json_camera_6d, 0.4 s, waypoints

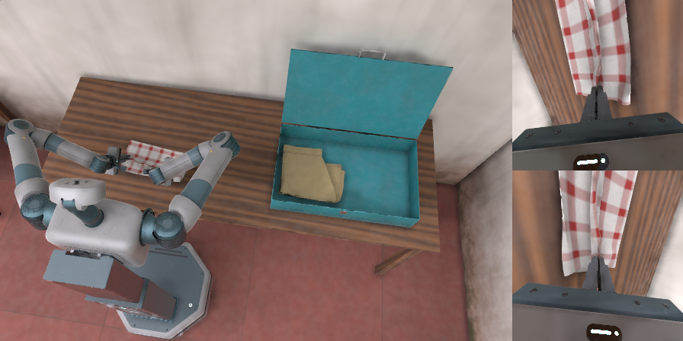R -393 -17 1960, 14 -16 98, 22 -96 -18, 3. L -659 -69 1981, 14 -15 98, -21 96 18, 3. Base. Camera 2601, 1 -42 -91
{"right": {"position": [-0.393, -0.017, 1.960], "rotation": [-0.966, -0.239, 0.101, 0.218, -0.958, -0.185], "gripper": 0.003}, "left": {"position": [-0.659, -0.069, 1.981], "rotation": [0.967, 0.231, -0.104, -0.210, 0.961, 0.183], "gripper": 0.003}, "base": [0.000, 0.000, 0.000]}

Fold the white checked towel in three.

{"right": {"position": [-0.394, -0.014, 1.957], "rotation": [-0.966, -0.239, 0.100, 0.230, -0.969, -0.093], "gripper": 0.021}, "left": {"position": [-0.660, -0.065, 1.979], "rotation": [0.967, 0.232, -0.101, -0.223, 0.971, 0.090], "gripper": 0.022}, "base": [0.000, 0.000, 0.000]}
